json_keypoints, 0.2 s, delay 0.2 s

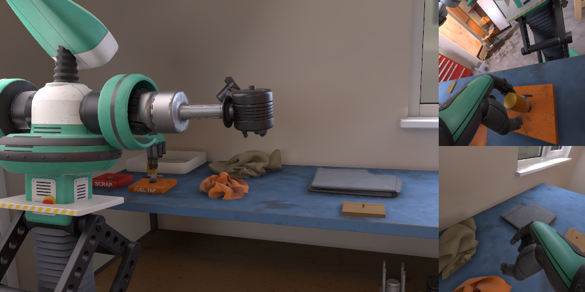R 520 -383 211, 51 28 -82, 49 -87 0, 26, tips 15 18 124, 15 75 125, 6 43 74, -10 40 66, -21 39 60. L 477 7 94, 2 -2 -100, 81 58 0, 46, tips 14 -18 124, 23 -79 125, 6 -79 125, -10 -41 63, -22 -39 57. Base. Camera -859 -789 429, 92 36 -18, 36 -93 -4
{"right": {"points": [459.7, -416.8, 308.6, 509.3, -363.0, 210.6, 531.7, -403.4, 210.7], "thumb": [15.1, 18.1, 124.5], "index": [14.8, 75.4, 125.5], "middle": [6.0, 43.3, 74.3], "ring": [-9.7, 39.9, 65.9], "little": [-21.0, 38.8, 59.8]}, "left": {"points": [475.3, 9.3, 214.3, 503.9, 26.3, 94.4, 450.5, -12.1, 94.3], "thumb": [14.2, -18.2, 124.1], "index": [23.5, -79.4, 125.3], "middle": [6.1, -78.6, 125.1], "ring": [-10.0, -40.9, 63.3], "little": [-21.5, -39.5, 56.6]}, "base": [0.0, 0.0, 0.000]}

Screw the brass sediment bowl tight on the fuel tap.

{"right": {"points": [459.7, -416.8, 307.8, 509.2, -363.2, 209.8, 531.5, -403.4, 209.9], "thumb": [15.1, 18.2, 124.5], "index": [14.7, 75.0, 125.4], "middle": [6.0, 43.4, 74.6], "ring": [-9.7, 39.9, 66.1], "little": [-20.7, 38.7, 59.7]}, "left": {"points": [475.0, 11.6, 216.7, 478.7, 39.8, 96.1, 474.7, -21.6, 97.3], "thumb": [14.4, -18.1, 124.1], "index": [23.7, -74.0, 125.3], "middle": [6.4, -75.3, 125.1], "ring": [-10.0, -40.8, 64.7], "little": [-20.8, -38.7, 59.3]}, "base": [-0.2, 0.0, 0.000]}
